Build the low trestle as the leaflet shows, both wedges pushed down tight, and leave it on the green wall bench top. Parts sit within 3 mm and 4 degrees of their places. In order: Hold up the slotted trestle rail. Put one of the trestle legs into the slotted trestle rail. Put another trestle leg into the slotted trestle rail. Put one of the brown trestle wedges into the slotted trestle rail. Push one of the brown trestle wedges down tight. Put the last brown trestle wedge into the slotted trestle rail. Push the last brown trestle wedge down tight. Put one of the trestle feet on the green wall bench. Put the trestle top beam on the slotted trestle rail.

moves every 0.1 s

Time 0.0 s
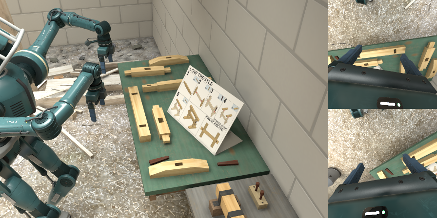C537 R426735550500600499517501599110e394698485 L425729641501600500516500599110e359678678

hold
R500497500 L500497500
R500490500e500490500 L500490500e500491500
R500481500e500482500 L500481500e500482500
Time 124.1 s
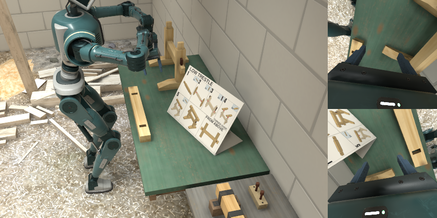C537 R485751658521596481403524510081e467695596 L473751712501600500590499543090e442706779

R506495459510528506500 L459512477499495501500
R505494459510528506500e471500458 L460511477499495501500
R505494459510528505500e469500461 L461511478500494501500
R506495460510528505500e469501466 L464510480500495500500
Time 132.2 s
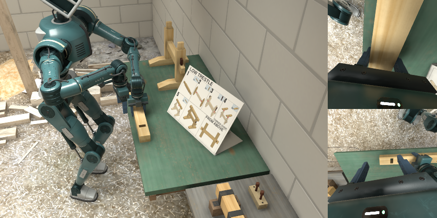C537 R449747576500600500462500592081e387697535 L464803631500600500597500522056e449731702

R508499527504499494500 L500470501
R512497542505498490500 L502455503
R515497550506498488500 L504448509e512475515
R517497556507499486500 L509447520e514471523
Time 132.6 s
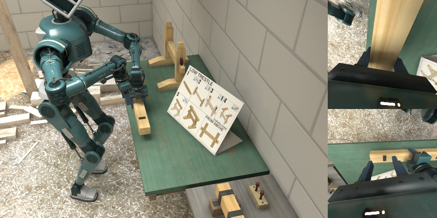C537 R454747591513599506460499592049e392698537 L464787633500600500597500522056e452724706

R517496557508499486500 L515450531
R517495558508498486500 L518454539
R517495558508498486500e529501515 L519456542
R517495558508498486500e531499519 L520457544
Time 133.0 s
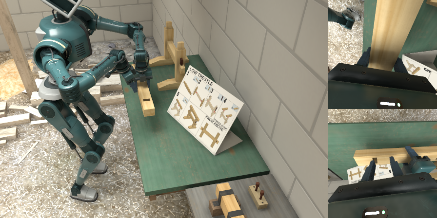C537 R461745615532593517458498591041e404698542 L471768647500600500598500522056e457714721

R517495557508498486500 L521457544
R517495557508498486500 L521457544
R517494557508498486500 L521456544
R517494557508498485500 L520457545e495478533
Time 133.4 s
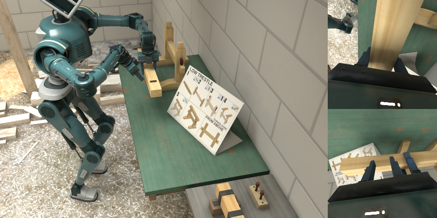C537 R469743638548583528454497589041e418700553 L479751665500600500598500522056e457706736

R517494557508499485500 L521459546501499500500e494476532
R517494557508499486500 L522462547
R516495556508498486500 L522465549
R517493556508498485500 L523467550e488477529
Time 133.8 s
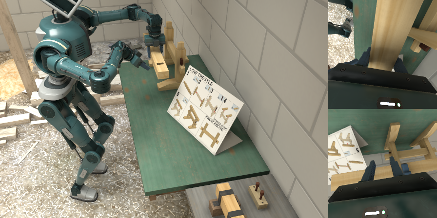C537 R476740662563568538452496587041e431705568 L488735685500600500598500522056e454698749

R516493556507499485500 L523470552e488477526
R516493556507499486500 L524473553e487483524
R516494556508499486500 L524476554e488485520
R516494556508498486500 L525478554e489484516
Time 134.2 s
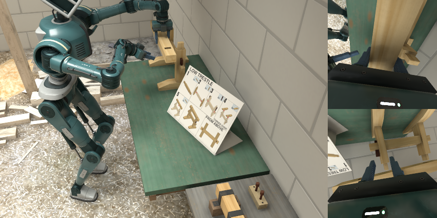C537 R483737686574550545449497586041e438712586 L498725707500600500598500522056e449690759

R516493556507498485500 L525478554e491486512
R516493555507499485500 L525480555e493489508
R515493554507499486500 L525481555e496490503
R513494549507499487500 L523486550e499492499
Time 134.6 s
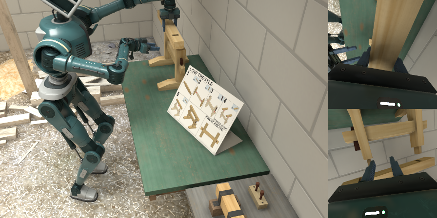C537 R489735709580530551446498584041e441718606 L508717730500600499598501522056e446685763

R512494541506499488500 L520492542e500494497
R509496531504499491500 L512504526
R507497521503499494500 L505513510
R504499510 L501512500501499500500
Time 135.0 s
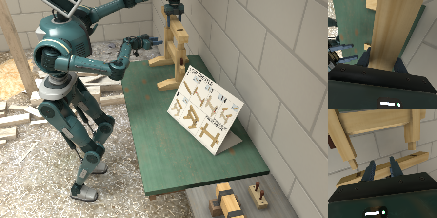C537 R493733723582516555445500583041e439722619 L514718742500600500597500522056e445685763

hold
hold
hold
L500498500
hold
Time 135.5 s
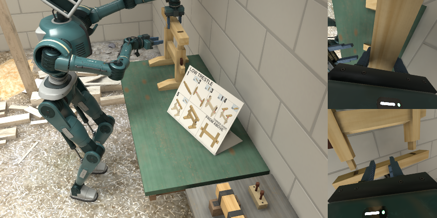C537 R494733724582515555445500583041e439722620 L514720742500600500597500523056e446686763

hold
R500500500
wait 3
L501506500
L502512500500501500500
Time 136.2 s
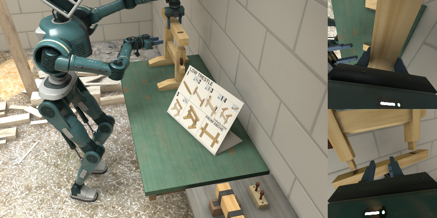C537 R494733724582515555445500583041e439722620 L515722742500600500597500523056e446686763

L502513500
L500507500
L499504500500500499500
L499503500
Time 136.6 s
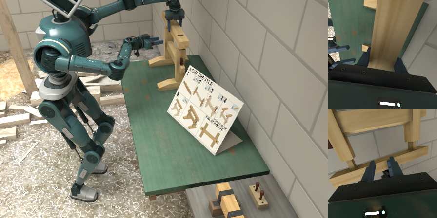C537 R494733724582515555445500583041e439722620 L515725742501600500597499522056e446689764

L499504500
L499504500
hold
hold
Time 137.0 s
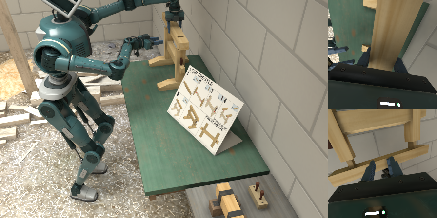C537 R494733724582515555445500583041e439722620 L515727742501600500597499522056e445690765

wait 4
L499498500
hold
hold
L499505500
L499513500
L499519500
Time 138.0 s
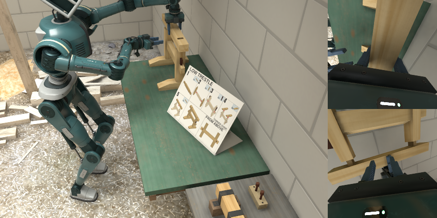C537 R494733724582515555445500583041e439722620 L515731742501600500597499522056e445691765

L499518500
L499515500
L499511500
L499505500500501501500
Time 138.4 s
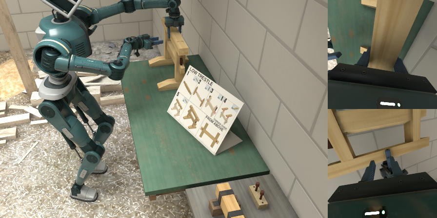C537 R494733724582515555445500583041e439722620 L515736742501600500597499523056e445694766

hold
hold
hold
L500499500500500500500
hold
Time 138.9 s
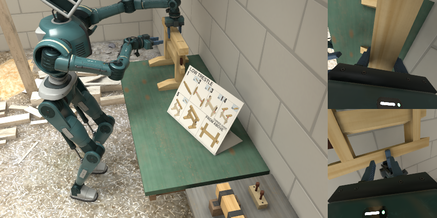C537 R494733724582515555445500583041e439722620 L515736742501600500597499523056e445694766

hold
L500499500
L500498500
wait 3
L499498500500500500529
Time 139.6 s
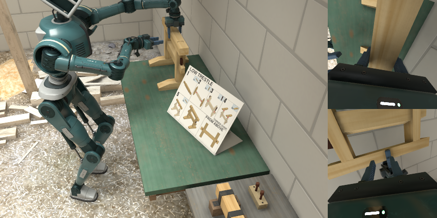C537 R494733724582515555445500583041e439722620 L515736742500600500597500523056e445694766

L499500500
hold
hold
hold
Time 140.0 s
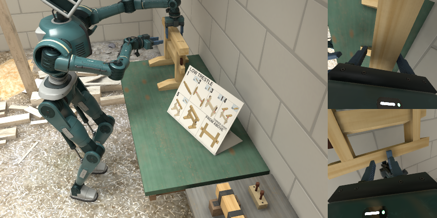C537 R494733724582515555445500583041e439722620 L515736742501600499597500523085e445694766

L500500500
hold
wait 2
L500494500
L500485500
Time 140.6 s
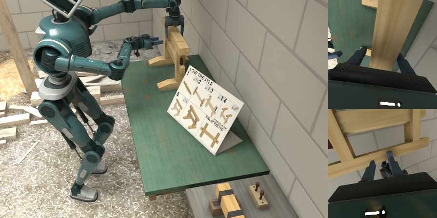C537 R494733724582515555445500583041e439722620 L515735742500600500597500523085e445694766

L499473500
L500465500
L500464500
L500472499
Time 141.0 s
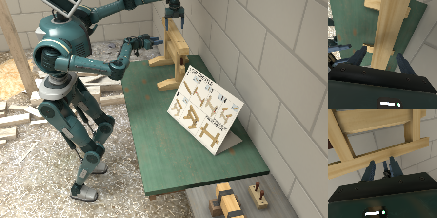C537 R494733724582515555445500583041e439722620 L515721742500600499597500523085e446688764

L500484500
L500494500
hold
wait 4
L501501500
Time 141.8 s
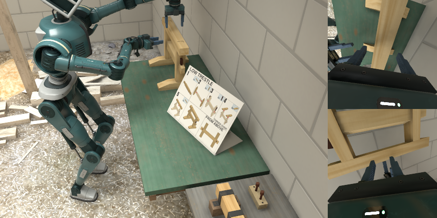C537 R494733724582515555445500583041e439722620 L515718742500600499597500523085e446686762

hold
hold
hold
R498500492 L490497503501500498500
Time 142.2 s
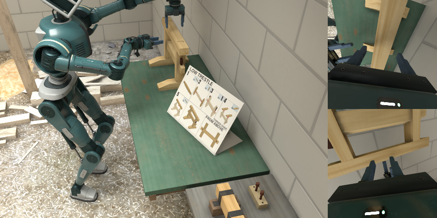C537 R494733724582515555445500583041e439722620 L515718742501600499597500523085e446687762

R495500483 L479494507501500495500
R491500473 L467491512501500493500e470502540
R489500467 L460491516502500492500e465502541
R488500462 L456493519502500493500e460505540
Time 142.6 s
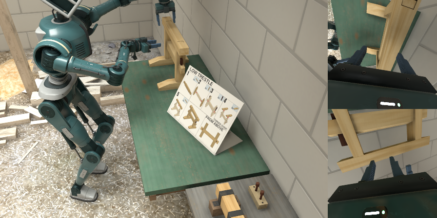C537 R490733712582515555445500583041e439724610 L501715747511599503597488522085e435688777

R488500460e498501461 L456497522501500493500e458509538
R488500461e496499461 L457499524501500493500e455510534
R488500462e493501463 L458502525501500494500
R490501466e493499467 L462502523501500495500
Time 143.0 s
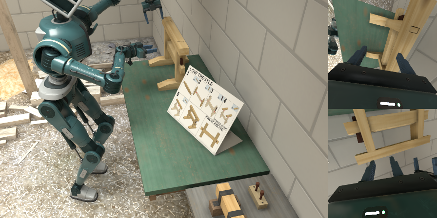C537 R484733696582515555445500583041e437724593 L483715757522598504595478522085e417692791

R492501471 L467502520501500496500
R494500479 L475502515501501497500
R495500486 L482502511501501498500
R498500493 L491501506
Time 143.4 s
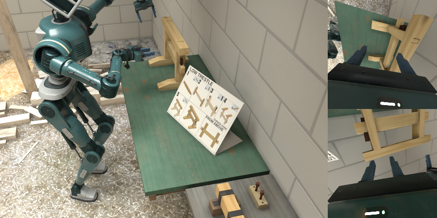C537 R481733688582515555445500583041e435724584 L474716763526596506594473521085e404695797

hold
L500500500
hold
hold
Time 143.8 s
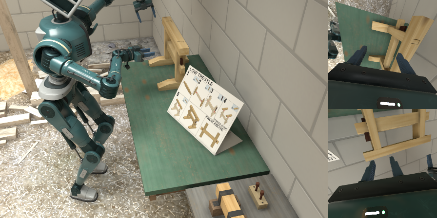C537 R482733688582515555445500583041e434724583 L473715763526596506594473521085e403695797

hold
hold
hold
hold
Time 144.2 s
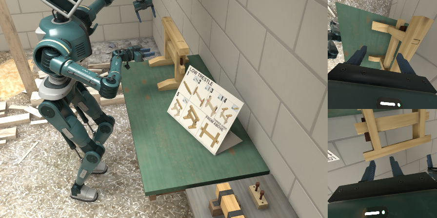C537 R482733688582515555445500583041e434724583 L473715763526596506594474521085e403695797

hold
hold
hold
hold
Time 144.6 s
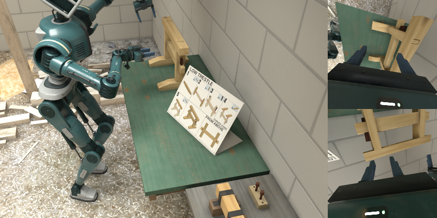C537 R482733688582515555445500583041e434724583 L473715763526596506594474521085e403695797

done
